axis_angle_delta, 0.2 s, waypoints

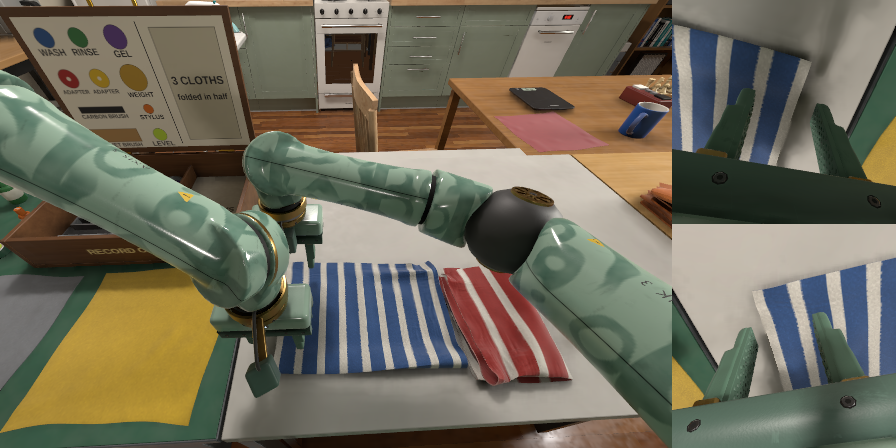R 522 75 808, 0 -2 -100, 0 -100 2, 47. L 377 83 807, 2 -4 -100, -2 100 -4, 47. Base. Head 0 46. Camera 220 0 1216, 70 0 -72, 0 -100 0

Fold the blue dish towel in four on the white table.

right position: 0.1 0.1 -1.7; rotation: -0.99 0.14 -0.03 0.7
left position: -0.1 -0.2 -1.6; rotation: -0.71 0.06 -0.70 0.7
base: 0.0 0.0 0.0
